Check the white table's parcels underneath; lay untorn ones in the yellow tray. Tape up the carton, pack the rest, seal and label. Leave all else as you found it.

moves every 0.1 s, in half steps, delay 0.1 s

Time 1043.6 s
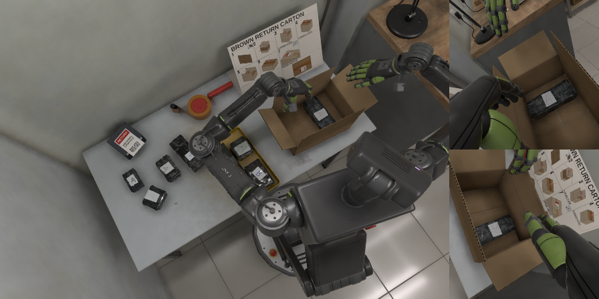C573 R622790389525596486416529546030t555604574i527643597m504653602r483645597l460623585e690767352 L550802383507599489414500449091t515506624i521400625m504400626r487400622l473404606e471770332

L377512469498496499500
L378516467499496502500
L379518468499496502500
L379520468500494500500
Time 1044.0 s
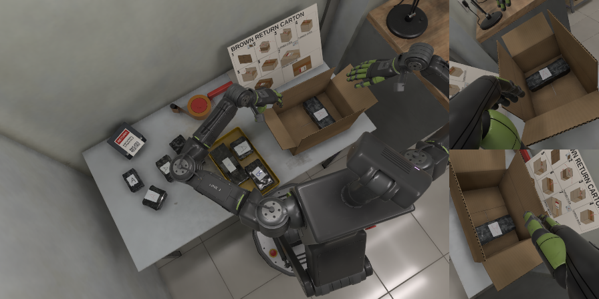C573 R623790389525596486416529546030t555604574i527643597m504653602r483645597l460623585e690768352 L523805376507599489416500446091t515506624i521400625m504400626r487400622l473404606e456772313

L379520468500494500500
L379522468499496502500e471490427
L381526469497496501500e477488433
L386536470498494499500
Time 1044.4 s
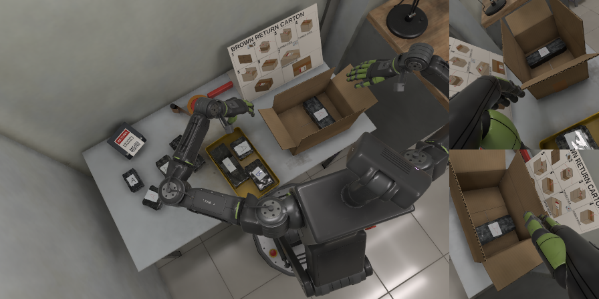C573 R622790389525596486416529546030t555604574i527643597m504653602r483645597l460623585e690768352 L497810369508599489418500443091t515506624i521400625m504400626r487400622l473404606e447771295

L389548472
L392554474499496502500
L395558473501496503500
L396560471502496501500
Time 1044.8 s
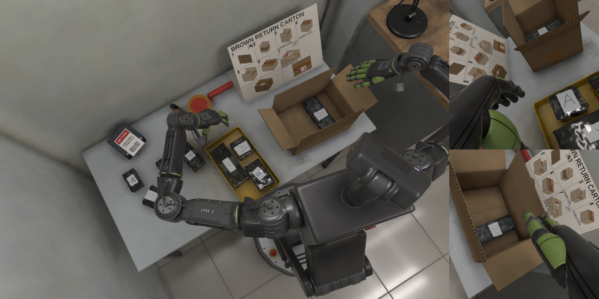C573 R622790389526596486416529546030t555604574i527643597m504653602r483645597l460623585e690768352 L472821363509599489420500440091t515506624i521400625m504400626r487400622l473404606e445771283

L393560472500494500500
L395560473
L401562474499496502500e506512510
L424564479
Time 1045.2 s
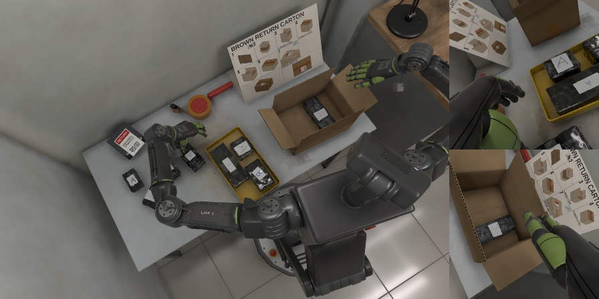C573 R622790389526596486416529546030t555604574i527643597m504653602r483645597l460623585e690768352 L449835357510599489422501437091t515506624i521400625m504400626r487400622l473404606e445774280

L450564487501498503500
L476554493
L493536496
L501516498
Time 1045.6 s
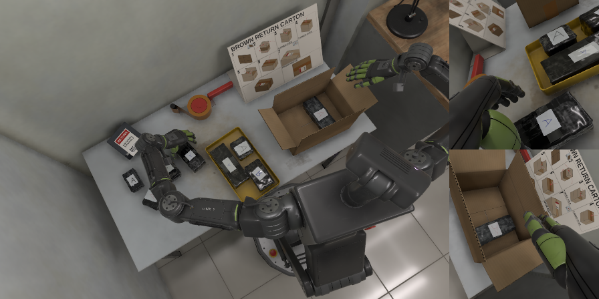C573 R622790389526596486416529546030t555604574i527643597m504653602r483645597l460623585e690768352 L439848355510599489423501436091t515506624i521400625m504400626r487400622l473404606e447779284

hold
L503498499
hold
hold
hold
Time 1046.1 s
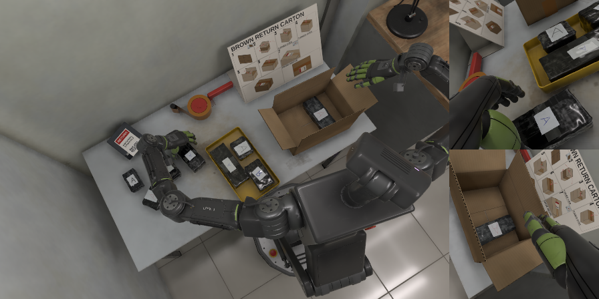C573 R622790389526596486416529546030t555604574i527643597m504653602r483645597l460623585e690768352 L439850355509599489423500436091t515506624i521400625m504400626r487400622l473404606e447780285

hold
L503496499
hold
L503498499
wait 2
L506516494500494500500
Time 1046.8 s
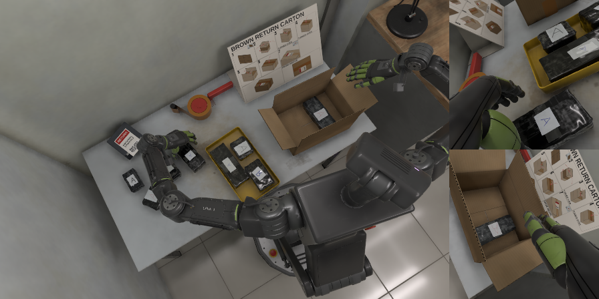C573 R622790389526596486416529546030t555604574i527643597m504653602r483645597l460623585e690768352 L440850355509599489423500436091t515506624i521400625m504400626r487400622l473404606e447780285

L508536491500490500500
L505546491
L502548497500498500500
L503546499
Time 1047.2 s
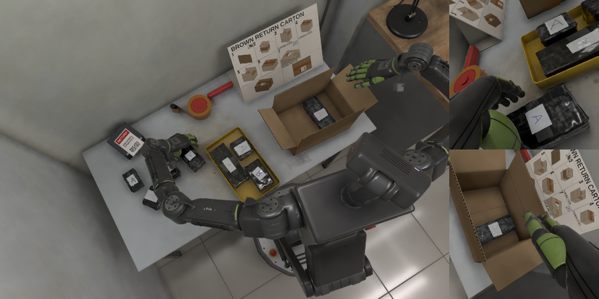C573 R622790389526596486416529546030t555604574i527643597m504653602r483645597l460623585e690768352 L441858354510599490426500433091t515506624i521400625m504400626r487400622l473404606e448783284

L503538499
L501520498
hold
hold
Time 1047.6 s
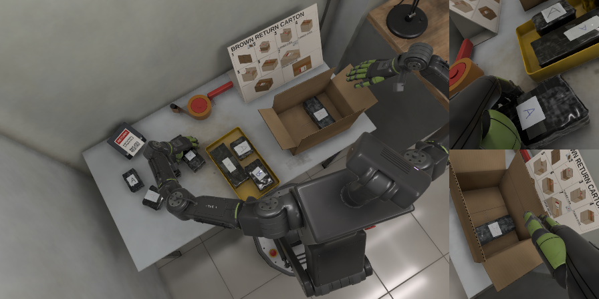C573 R622790389526596486416529546030t555604574i527643597m504653602r483645597l460623585e690768352 L441865354510599490426500433091t515506624i521400625m504400626r487400622l473404606e451787287

hold
Lt500494500i500505500m500504500r500504500l500505502
hold
L501498498t500495500i500505500m500504500r500504500l499500500
Lt500495500i500505500m500505500r500504500l499497499
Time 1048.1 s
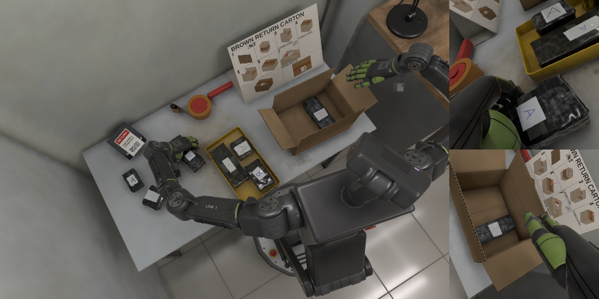C573 R622790389526596486416529546030t555604574i527643597m504653602r483645597l460623585e690768352 L441865354509599490426500433082t515501624i521405625m504403626r487403622l473408608e451787287

Lt500495500i500505500m500505500r500504500
Lt500495500i500505500m500505500r500504500
Lt499500500i500505500m500505500r500505500
Lt500501500i501505500m500505500r500505500
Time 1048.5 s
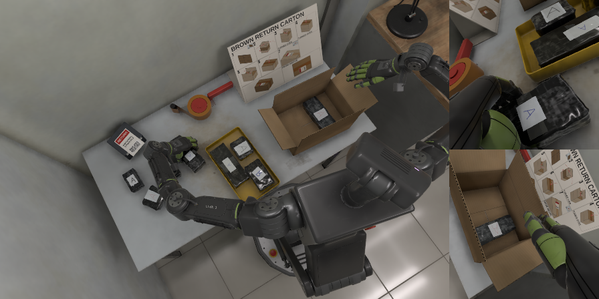C573 R622790389526596486416529546030t555604574i527643597m504653602r483645597l460623585e690768352 L441865354509599489426500433072t515496624i520410625m504409626r487408622l472406607e451787287

Li501505500m500505500r500505500
Li500499500m500505500r500505500
Lm500505500r500505500
Lt500498500i500501500m500500499r500506500
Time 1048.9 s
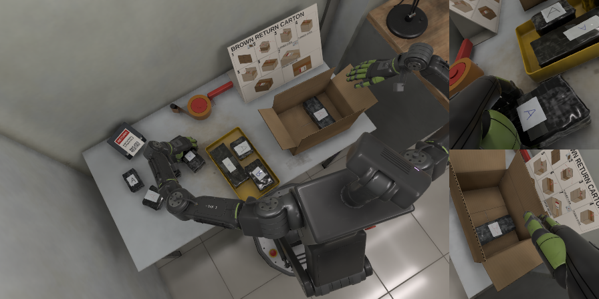C573 R622790389526596486416529546030t555604574i527643597m504653602r483645597l460623585e690768352 L441865354509599489426500433069t515498624i521414625m504414626r487414622l472406607e451787287

Lt501484500i500509500m500503499r500504500l500501500
Lt501469498i500516499m500506499
L501494498t502461495i499519498m500510499r501505499
L501480498l500507502
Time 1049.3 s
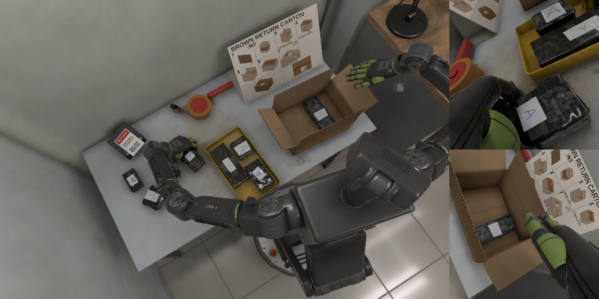C573 R622790389526596486416529546030t555604574i527643597m504653602r483645597l460623585e690768352 L441865354509599489426500433065t516496624i521416625m504415625r487416622l472407608e451787287

L501462498t501462494i500521497m500512498
L503436499e483464478
L509414501500498500500l500503501e480454472
L529408506500496500500e482454464
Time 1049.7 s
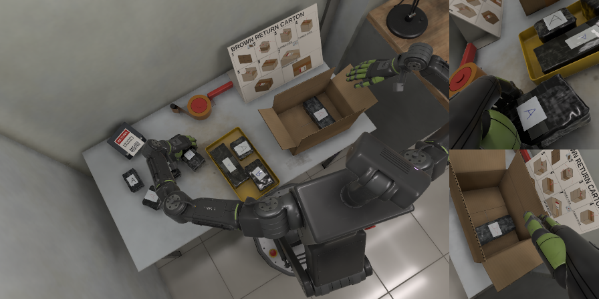C573 R622790389526596486416529546030t555604574i527643597m504653602r483645597l460623585e690768352 L441858354509599489426500433064t516495625i521416625m504416625r488416622l472413609e448783284

L551414512500494500500
L572418515500490500500
L587420519501488498500
L595422519501488498500
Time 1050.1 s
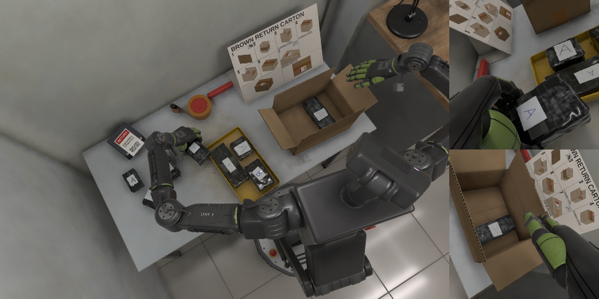C573 R622790389526596486416529546030t555604574i527643597m504653602r483645597l460623585e690768352 L451839356509599490430499429064t516495625i521416625m504416625r488416621l472414610e445774276

L597424520501488498500
L595424519500486500500
L595424519500486500500
L600430520501488498500e499488525
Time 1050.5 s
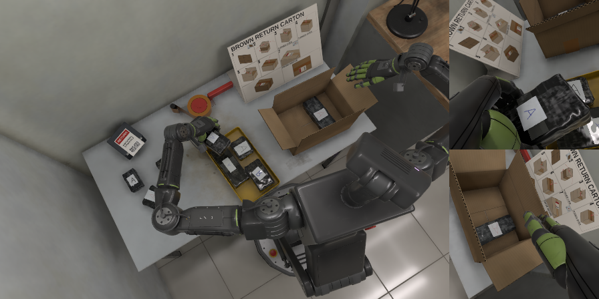C573 R622790389526596486416529546030t555604574i527643597m504653602r483645597l460623585e690768352 L472823361510599491437499423064t516495625i521416625m504416625r488416621l472414610e444770274

L603440522499488497500t500462493m501511498r500506500l501500500e501492538
L608450522499486497500
L612458522500484500500
L612460522500484500500
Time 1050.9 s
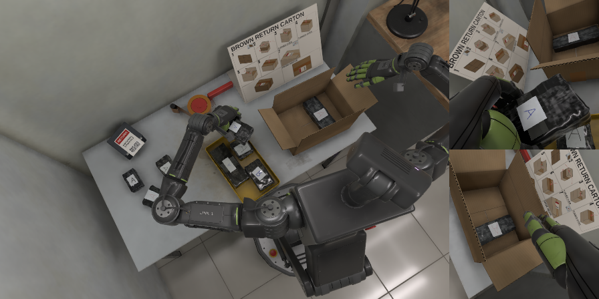C573 R622790389526596486416529546030t555604574i527643597m504653602r483645597l460623585e690767352 L494810366511599492444500417064t516495625i521416625m504416625r487416622l473414610e444768282

L612460522501484498500
L612464522501484498500
L615468522500486500500e541498603
L615478522500486500500e554494609
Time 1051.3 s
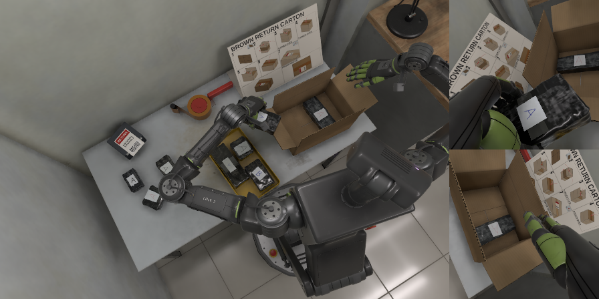C573 R622790389526596486416529546030t555604574i527643597m504653602r483645597l460623585e690767352 L519802372512599494455500411064t516495624i521416625m504416625r487416622l473414610e449770300

L616488524500484500500
L617496523501484498500
L617498523501484498500
L613500520500484500500
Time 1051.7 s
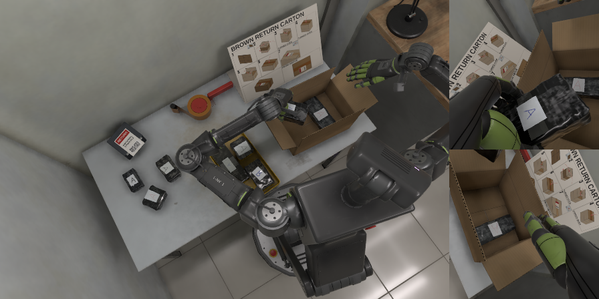C573 R623790390526596486416529546030t555604574i527643597m504653602r483645597l460623585e690768352 L545800378513599495465500406064t516495624i521416625m504416625r487416622l473414610e463770323

L606498521502486501500
L584498515503488499500t499463494
L556498508501492498500
L524498503
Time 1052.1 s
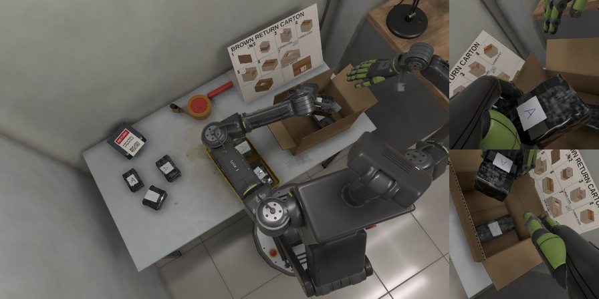C573 R623790390526596486416529546030t555604574i527643597m504653602r483645597l460623585e690768352 L568800383513599497475500403064t516495624i521416625m504416625r487416622l473414610e483771340

hold
hold
hold
hold
